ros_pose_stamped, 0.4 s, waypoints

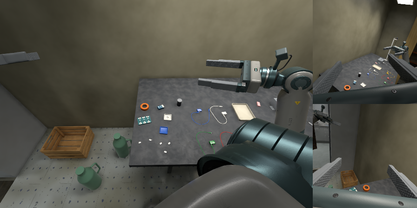R 357 -465 441, 88 45 -17, 46 -89 1, 128. L 679 28 522, -12 -99 -8, -92 8 39, 128. Camera 118 -50 728, 55 -42 -73, -60 -80 0
right_pose: {position: {x: 0.3567, y: -0.4651, z: 0.4412}, orientation: {x: -0.741, y: -0.184, z: -0.629, w: 0.148}}
right_gripper: {position: 0.1280}
left_pose: {position: {x: 0.6789, y: 0.0279, z: 0.5220}, orientation: {x: 0.586, y: -0.442, z: 0.342, w: 0.587}}
left_gripper: {position: 0.1280}

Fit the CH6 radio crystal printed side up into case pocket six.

right_pose: {position: {x: 0.3573, y: -0.4656, z: 0.4516}, orientation: {x: -0.741, y: -0.184, z: -0.629, w: 0.147}}
left_pose: {position: {x: 0.6786, y: 0.0278, z: 0.5317}, orientation: {x: 0.586, y: -0.442, z: 0.342, w: 0.587}}
